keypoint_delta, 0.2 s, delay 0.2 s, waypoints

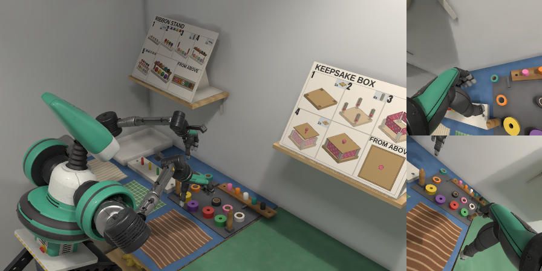R -25 959 1321, 0 100 0, 73 0 69, 96, tips 15 -12 123, 21 106 124, 4 106 125, -13 107 122, -28 104 102. L -43 970 1665, 1 100 0, -34 0 -94, 60, tips 15 -10 125, 21 -85 126, 4 -85 125, -12 -86 122, -27 -88 109. Base. Camera 1165, 0 47 88, 100 -1 0

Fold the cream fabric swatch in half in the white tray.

R500500500 L500500500498500496502500504t500502500i500499500m500500500r500499500l500500500 B449498500
